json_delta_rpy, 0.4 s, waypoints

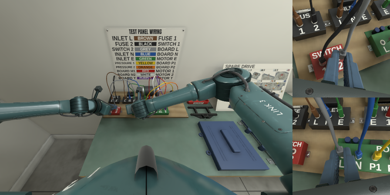R 502 65 78, 67 21 -71, 28 -96 -1, 10. L 501 193 79, 61 -36 -71, -50 -86 0, 10. Base. Head 0 43. Camera 112 0 517, 73 0 -68, 0 -100 0

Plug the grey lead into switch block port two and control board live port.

{"right": {"position": {"x": 4.6, "y": 1.0, "z": 0.1}, "rotation": {"roll": 0.1, "pitch": -0.3, "yaw": 0.0}, "grip": 0.00}, "left": {"position": {"x": 4.5, "y": -2.8, "z": -0.6}, "rotation": {"roll": 0.1, "pitch": 0.0, "yaw": 0.0}, "grip": 0.00}, "base": {"forward": 0.1, "left": 0.0, "turn_left": 0.0}, "head": {"pan": -0.1, "tilt": 0.0}}
